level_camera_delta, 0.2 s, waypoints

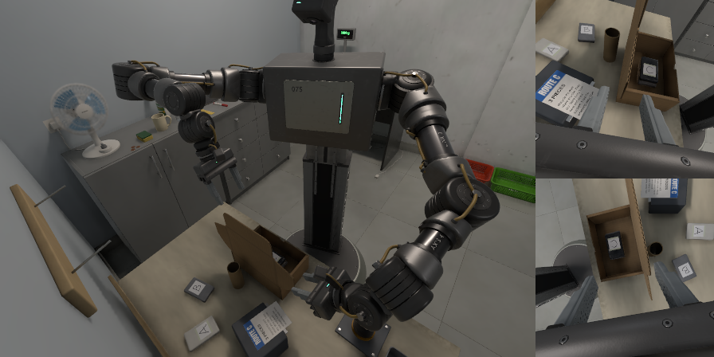R -160 490 568, 29 92 -25, -66 0 -75, 73. L 29 639 354, -61 57 54, 66 0 75, 40. Base. Camera 831, -6 62 78, 100 10 0

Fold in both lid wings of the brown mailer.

R455522504485500482500 L500500500 B500500500
